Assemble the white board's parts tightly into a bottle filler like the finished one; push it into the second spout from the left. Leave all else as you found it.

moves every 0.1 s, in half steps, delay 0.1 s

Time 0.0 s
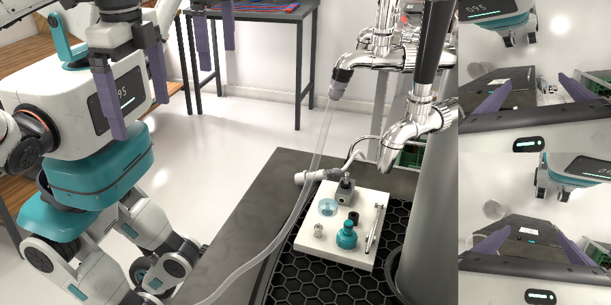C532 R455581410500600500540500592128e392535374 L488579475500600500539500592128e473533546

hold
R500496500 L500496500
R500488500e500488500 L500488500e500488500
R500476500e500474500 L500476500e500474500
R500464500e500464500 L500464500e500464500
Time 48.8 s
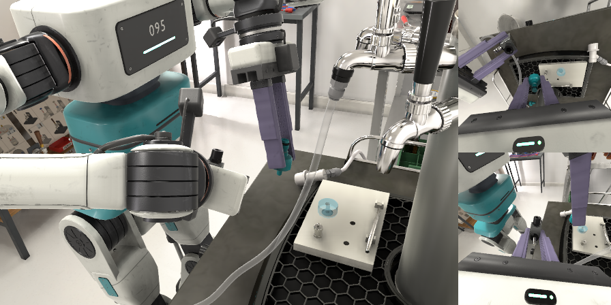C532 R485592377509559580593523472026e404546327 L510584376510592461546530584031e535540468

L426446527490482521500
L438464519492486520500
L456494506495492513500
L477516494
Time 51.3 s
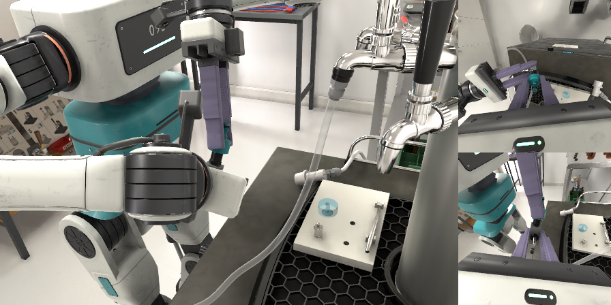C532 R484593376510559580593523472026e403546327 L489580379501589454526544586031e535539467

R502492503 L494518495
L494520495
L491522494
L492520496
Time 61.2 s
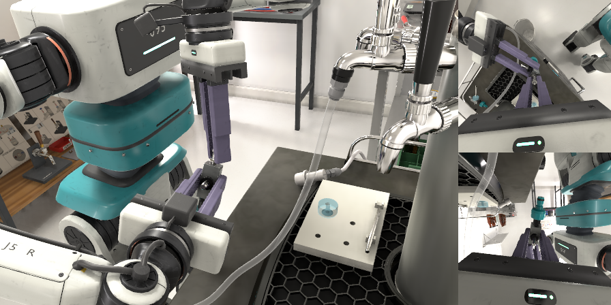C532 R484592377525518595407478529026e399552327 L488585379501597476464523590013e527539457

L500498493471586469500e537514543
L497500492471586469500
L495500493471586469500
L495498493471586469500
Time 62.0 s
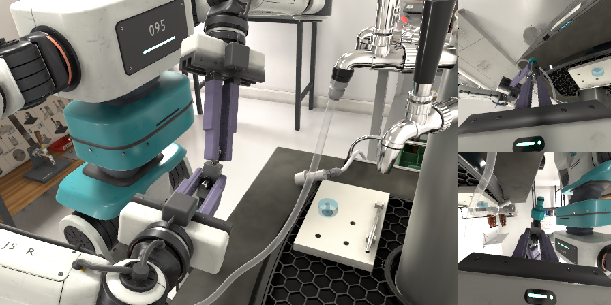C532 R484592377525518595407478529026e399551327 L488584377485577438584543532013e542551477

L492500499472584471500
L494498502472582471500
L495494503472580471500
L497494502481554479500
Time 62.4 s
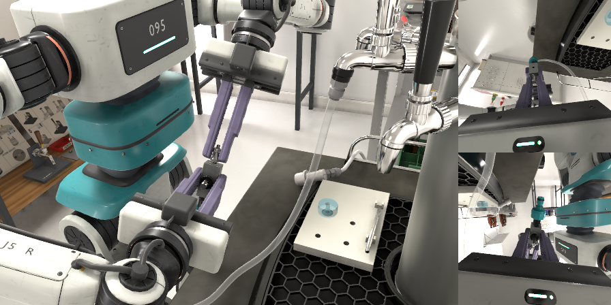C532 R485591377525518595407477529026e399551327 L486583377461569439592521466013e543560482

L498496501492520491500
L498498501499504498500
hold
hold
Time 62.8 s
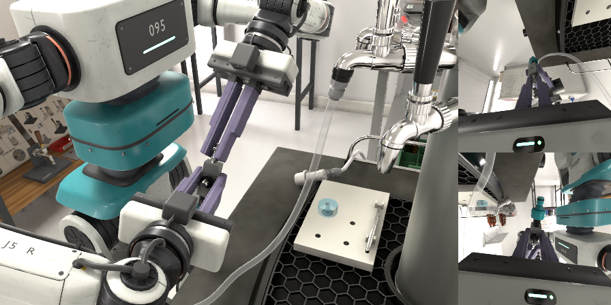C532 R485591377525517595407478529026e399551327 L486582377454568443582509443013e543562481

L500498500500500500510
hold
hold
hold
hold
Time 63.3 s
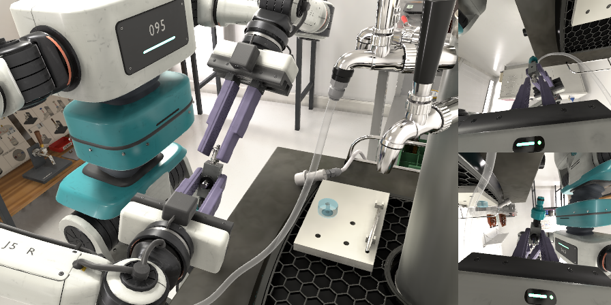C532 R485592377525518595407478529026e399551327 L486582377454568443582509443023e543562481

hold
L500502500501498502500
L501502502519478516500
L501502502541450535500e500472493
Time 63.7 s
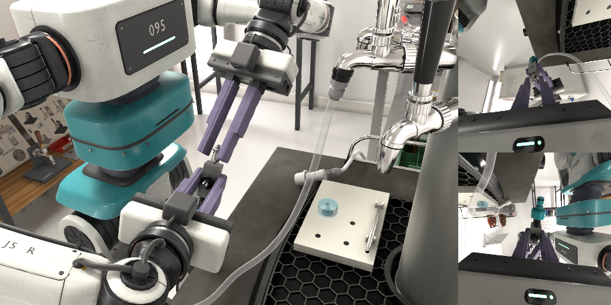C532 R485592377525518595407478529026e399551327 L486582377454568444583512446023e543562481

L500502500550434543500
L500502500552430544500
L500502503554428546500
L502502503552426544500
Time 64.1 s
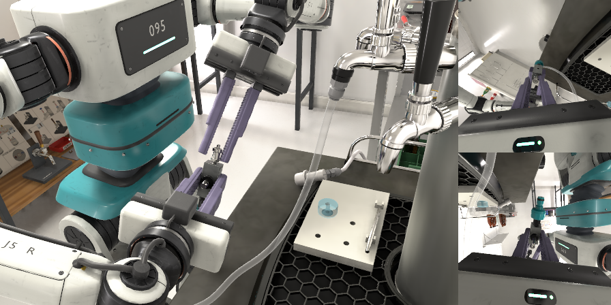C532 R485592377525518595407478529026e399551327 L486583377457574449586551502023e542556479

L500502503550426543500e494464487
L500500503549424542500
L500500503549422539500
L501502502548420537500
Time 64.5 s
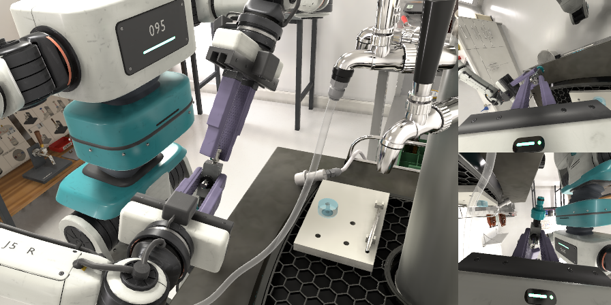C532 R485591377525518595407478529026e399551327 L486583378461580454547560565023e541549476

L501502502547418536500
L501502502546418534500e488468486
L501500502543418534500
L501502502543416534500e488462494
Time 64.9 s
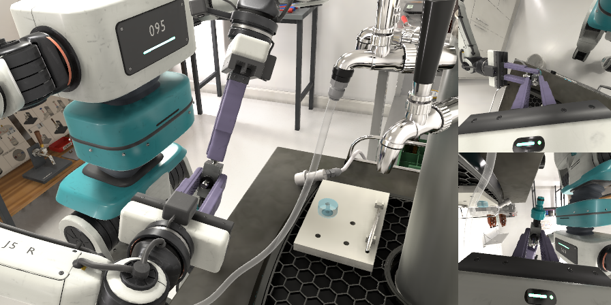C532 R485592377525518595407478529026e399551327 L486583378465585461482535592023e539542473

L501502502542414532500
L501500502540418526500
L501500502526446516500
L500500500509478506500
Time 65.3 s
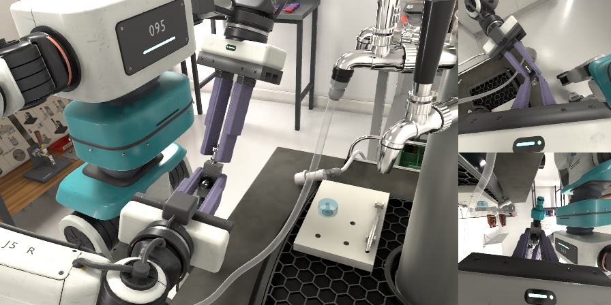C532 R485592377525518595407478529026e399551327 L487584379469589466427500568023e536534471

L500500500501496502500
hold
L500500500500502500477
L500500500
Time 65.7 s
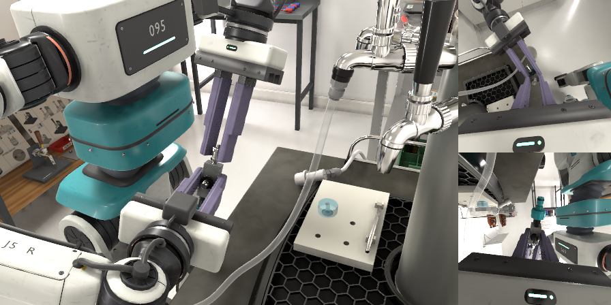C532 R485592377525518595407478529026e399551327 L487584379469589467424498565023e535533471

hold
hold
hold
hold
L500500500499502498500
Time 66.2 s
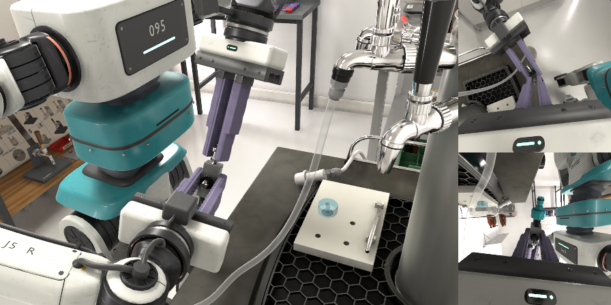C532 R485592377525518595407478529026e399551327 L487584379469589467424498565013e535533470

L500500500488530489500
L500500500476568476500
L500500500470586467500
L500500500469590466500e502516496
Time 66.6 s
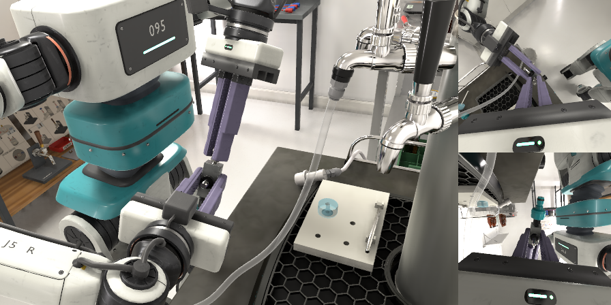C532 R485591377525518595407478529026e399551327 L487584379469589467451515586013e536535470

L500500500467592467500
L500500500467592467500
L500500500469590466500
L499500498469590466500e499512496
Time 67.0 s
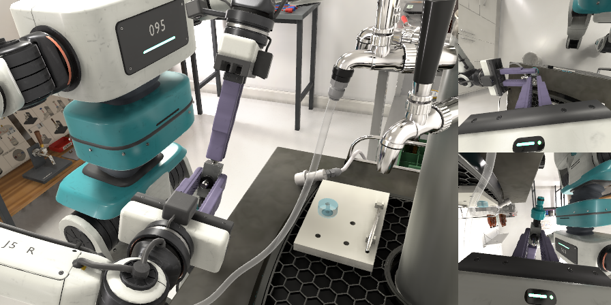C532 R485592377525518595407478529026e399551327 L487584379469589466522541588013e536540469

L500500500467590467500
L500500500467592467500
L500500500469592466500
L499500498469590466500e498510494
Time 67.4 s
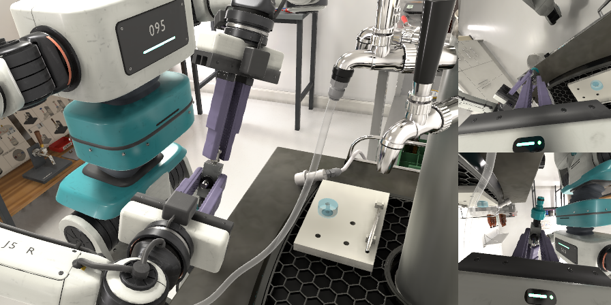C532 R485591377525518595407478529026e399551327 L487584379468589466581544539013e536543468

L499500498467590467500
L498500501467592467500
L500500500469592466500
R500500500 L499500498469590466500e498504497
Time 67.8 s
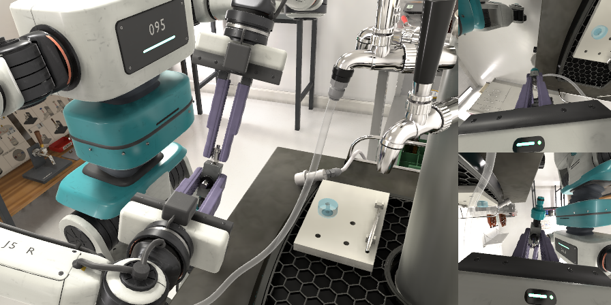C532 R485591377525518595407478529026e399551327 L487584379469589467592521468013e536546467

L499500498467590467500
L498498501467592467500
L498498501467592467500
L500500500467592467500
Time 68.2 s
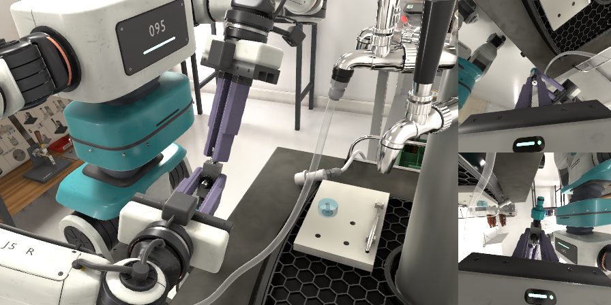C532 R484591377525518595407478529026e399551327 L487584379469589467550486415013e536548466

L500500500467590467500e500502500
L500500500469590466500
L498498501469592466500
L498500501467592467500
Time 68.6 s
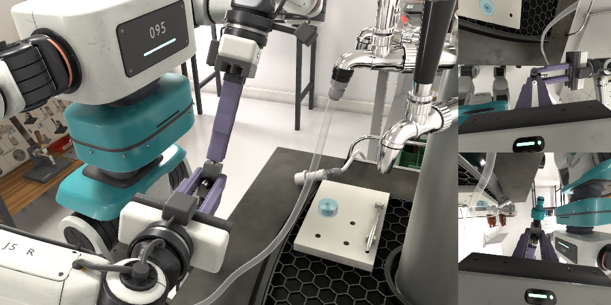C532 R485591377525518595407478529026e399552327 L487584379469589467479459411013e536550466

L498500501467592467500
L500500500469590466500e500502500
L500500500469590466500
L498500501469592466500
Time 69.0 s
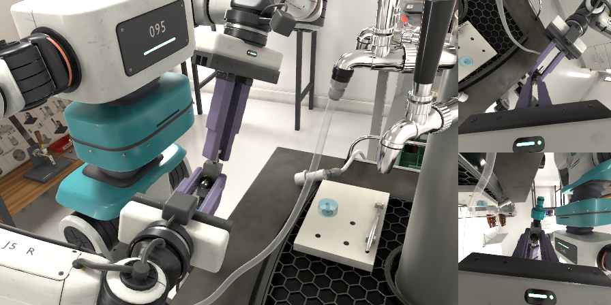C532 R485591377525518595407478529026e399552327 L487584378469589466420457459013e535552465

L498500501469592466500
L500500500470588467500
L500500500480560478500
L500500500492524491500
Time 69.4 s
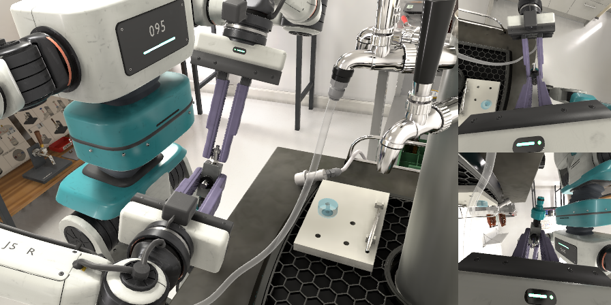C532 R484592377525518595407478529026e399552327 L487584378469589466406477527013e535554465

hold
hold
L500500500501500502510
hold
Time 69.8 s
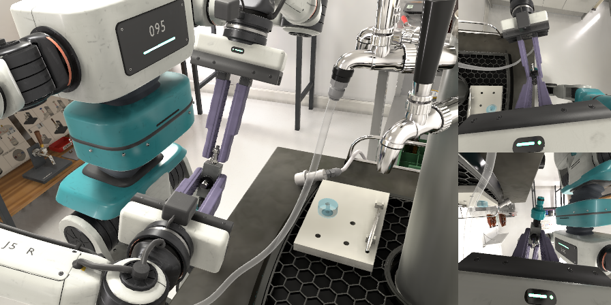C532 R484592377525518595407478529026e399552327 L487584378469589466407480532013e535554464

hold
hold
hold
hold
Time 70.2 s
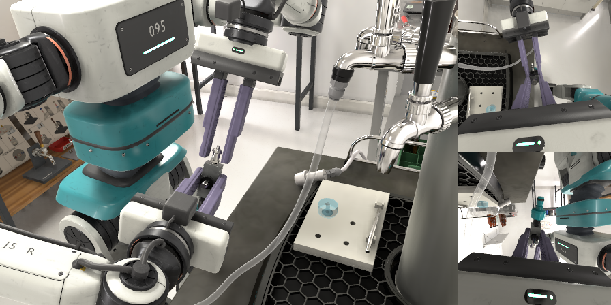C532 R485592377525518595407478529026e399552327 L487584378468589467408479532023e535554464

L500500500505484504500
L500500500518448519500e501490502
L500500500529418531500
L501500502534406535500
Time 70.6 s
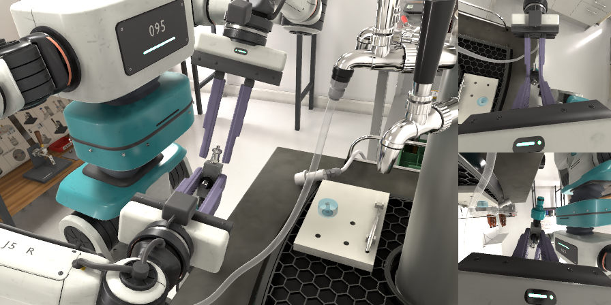C532 R485592377525518595407478529026e399551327 L487584378469589467405468504023e535553465

L500498500534406535500
L500498500532406536500e502490503
L498500501532406536500
L501500502534406535500
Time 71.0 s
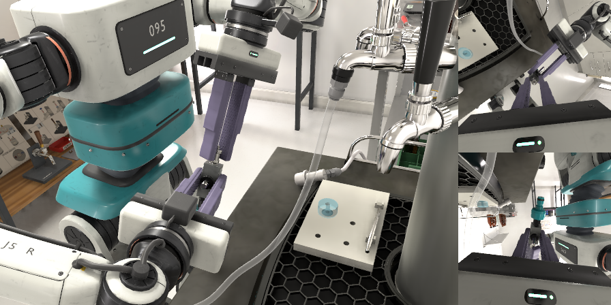C532 R485592377525518595407478529026e399551327 L487584378468589466440454435023e535552465

L500500500534406535500
L499500498534404535500e501488502
Re500500500 L500500500534404535500
L501500502534406535500
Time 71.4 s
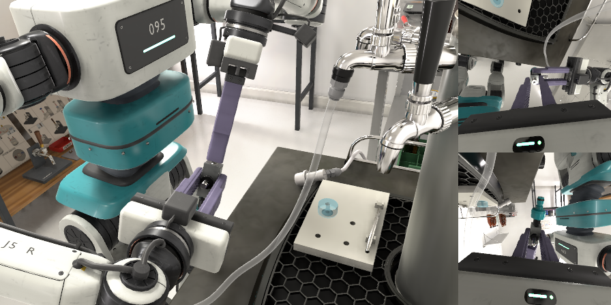C532 R485591377525518595407478529026e400551327 L487584378469589466512469406023e536550466

L500502500534406535500e502488506
L500500500532406536500
L500498500532406536500
L500500500534406535500
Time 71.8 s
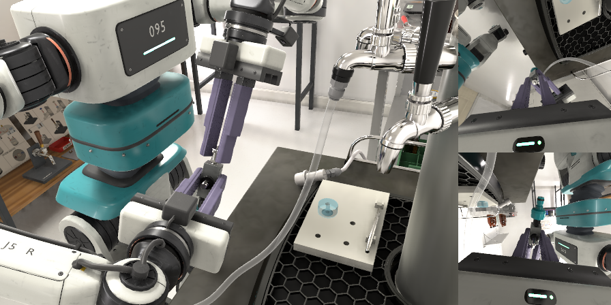C532 R485592377525518595407478529026e399552327 L487584379469589466576503436023e536548467

L500500500534406535500
L500500500534406535500e501484504
L500500500532406536500
L500500500532404536500
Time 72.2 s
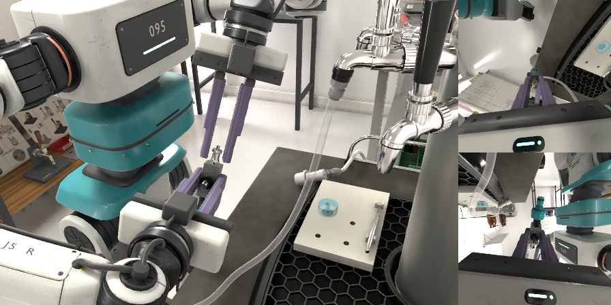C532 R485592377525518595407478529026e399552327 L487584378469589467594535506023e536545467

L498500501533404538500e501484504
L500500500533406538500
L500500500534406535500
L500500500534406535500
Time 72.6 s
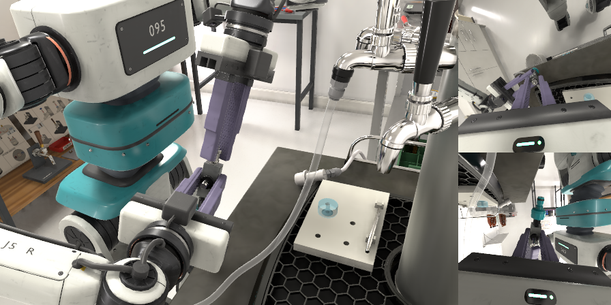C532 R485592377525518595407478529026e399552327 L487584379469589466552546572023e536542468

L500500500534406535500e499480506
L501500502532406536500
L500498500532406536500
L500500500532406536500
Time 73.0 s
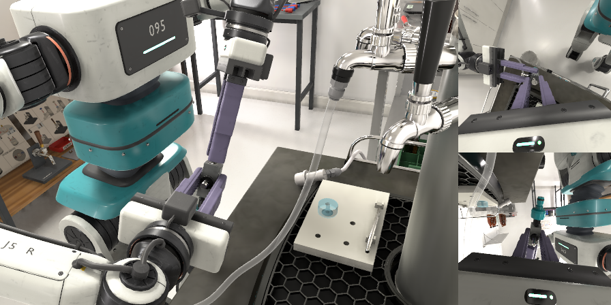C532 R485592377525518595407478529026e399551327 L487584379469589467478528594023e536538469

L500500500530414533500e497476507
L500500500523436523500
L500500500516456516500
L500500500513462515500
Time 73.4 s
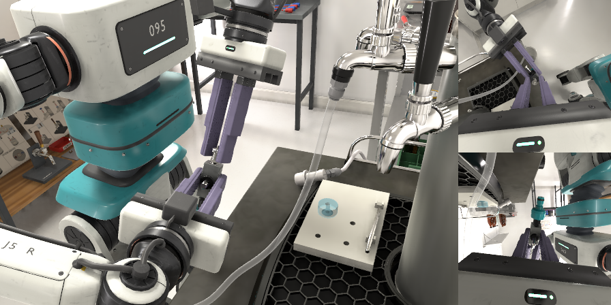C532 R485592377525518595407478529026e399552327 L487584378469589467427500569023e535534470

L498500501513464515500e491460508
L498500501511470512500e475418513
L500498500506482505500
hold
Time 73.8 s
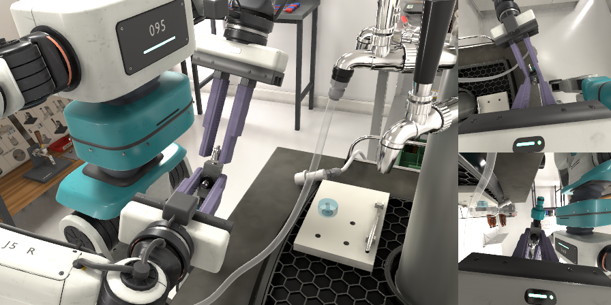C532 R485592377525518595407478529026e399551327 L487584379469589467413488548023e533525472

hold
hold
L500500500499500498477
hold
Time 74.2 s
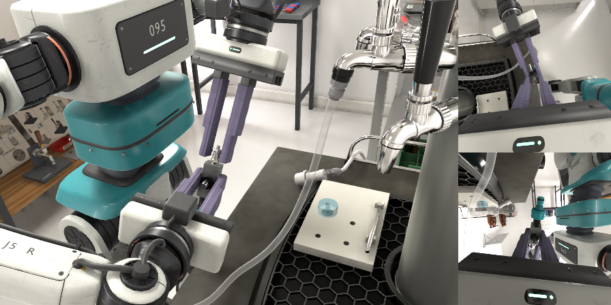C532 R485592377525518595407478529026e399551327 L487584379469589467413487547023e532523472

hold
hold
hold
hold
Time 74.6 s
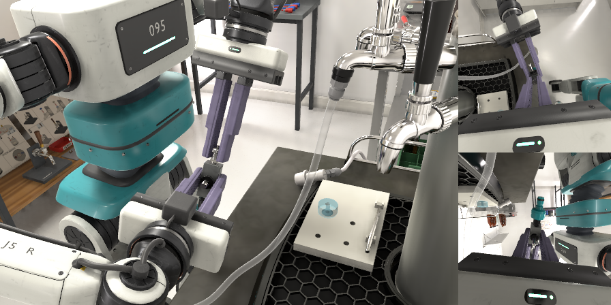C532 R485592377525518595407478529026e399551327 L487584378469589466413488547013e532523472

L500500500495516496500
L500500500483550483500e504512499
L500500500472580471500
L498500501469590466500
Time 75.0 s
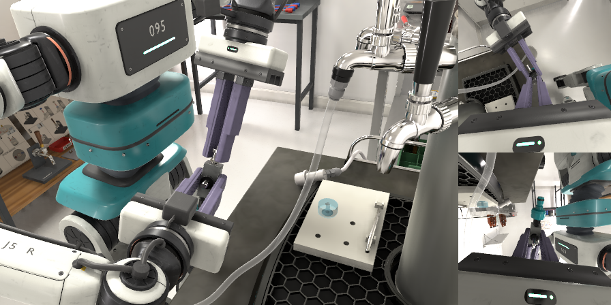C532 R485592377525518595407478529026e399552327 L487584378469589466427500569013e532524472

L500500500469590466500
L500500500470592467500e507524495
L500500500470592467500
L498500501467592467500
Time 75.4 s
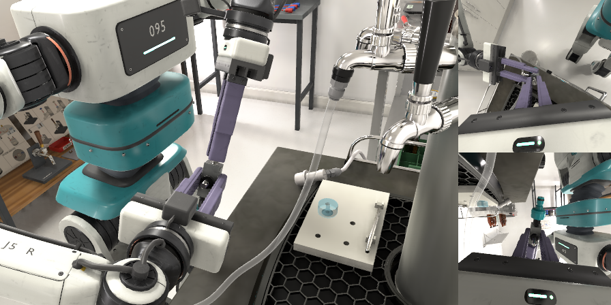C532 R485591377525518595407478529026e399552327 L487584378469589467491532594013e534530471

L498500501467592467500
L500500500469590466500e503520493
L500500500469590466500
L500500500469592466500e502516496
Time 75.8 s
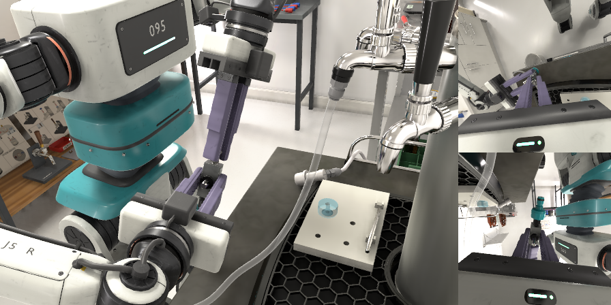C532 R485591377525518595407478529026e399552327 L487584379469589466560546565013e536536470

L500500500469592466500
L500500500469590466500
L500500500467590467500e501516494
L500500500467592467500
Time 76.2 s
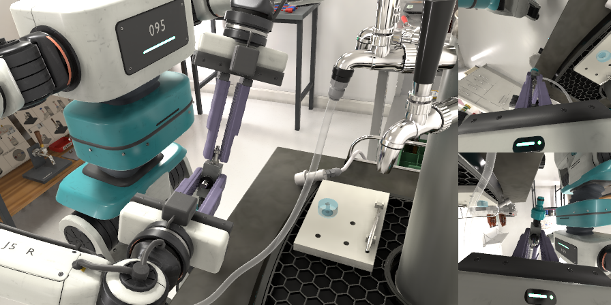C532 R485592377525518595407478529026e399551327 L487584378469589467595532498013e536540469

L500500500469592466500
L500500500469590466500e498512494
L499500498467590467500
L498498501467592467500
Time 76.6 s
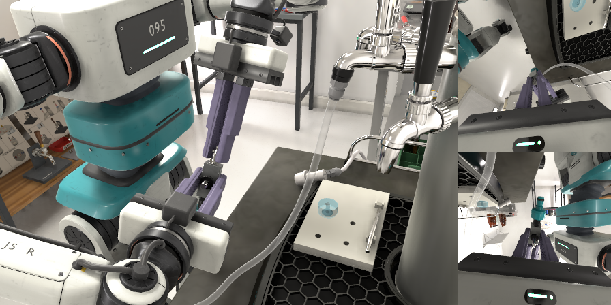C532 R485592377525518595407478529026e399551327 L487584378469589467574501432013e536543468

L498498501467592467500e498510494
L497500500467590467500
L499500498469590466500
L500500500469592466500e499506498
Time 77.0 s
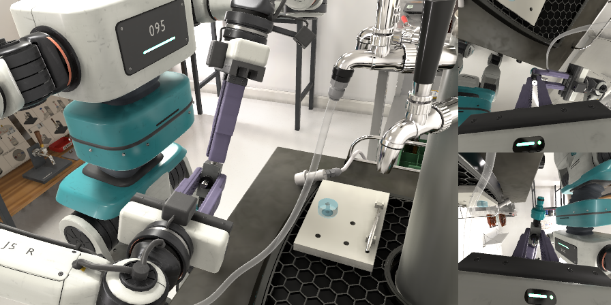C532 R484592377525518595407478529026e399552327 L487584378469589466510468406013e536546467

L498500501467592467500
L498500501467592467500
L498500501469592466500
L500500500469590466500
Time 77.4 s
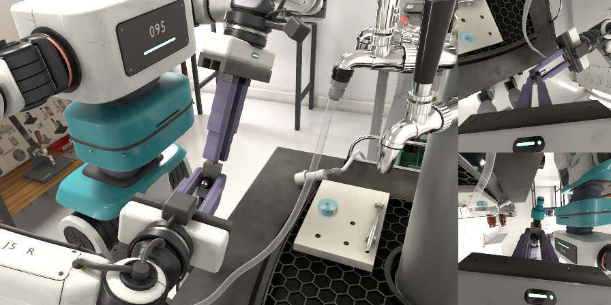C532 R484591377525518595407478528026e399552327 L487584378469589466440454434013e536549466

L500500500469590466500e500502500
L500500500469592466500
L500500500473578472500
L500500500485542486500
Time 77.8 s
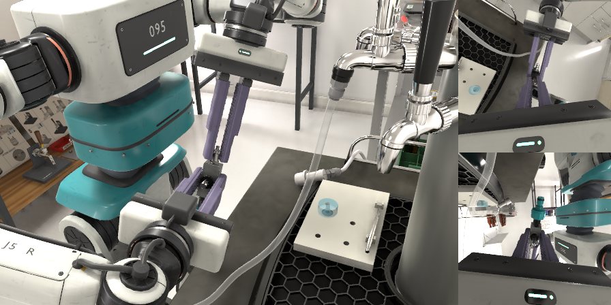C532 R485591377525518595407478529026e399552327 L487584378469589466406467499013e535550466

hold
hold
L498500501500500500510
hold
